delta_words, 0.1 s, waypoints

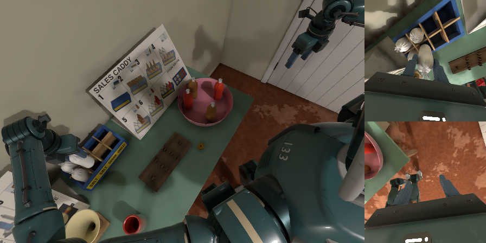R 410 531 513, -1 100 1, 87 0 49, 70. L -390 579 166, 0 100 1, 98 0 21, 39. Base. Camera 762, -5 89 45, 100 5 0

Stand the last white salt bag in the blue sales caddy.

R right 0 L down 60 tipaway 0 close 10 B500500500
